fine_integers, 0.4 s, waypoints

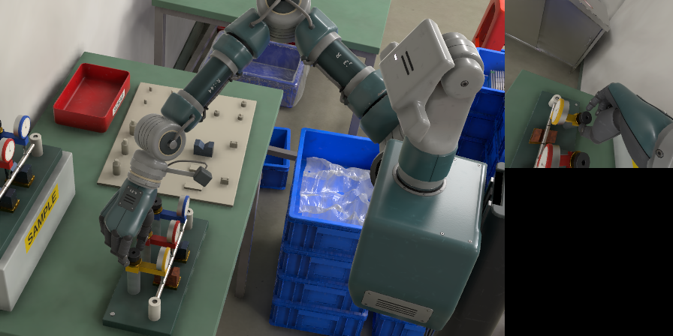R 496 36 129, 0 0 -100, 20 98 0, 17, tips 15 25 124, 15 69 125, 6 44 74, -10 41 66, -21 39 59. Base. Camera 115 884 1183, 16 -73 -67, -95 -29 10
49614,3620,12893,3105,31236,-5,1668,1515,2461,12417,1532,6890,12509,617,4368,7393,-1026,4054,6612,-2124,3942,5918,0,0,0

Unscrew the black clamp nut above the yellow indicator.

49597,3583,12881,3035,31224,-16,1383,1515,2763,12416,1532,6690,12509,611,4384,7420,-1035,4015,6562,-2158,3945,5858,-1,-70,-4
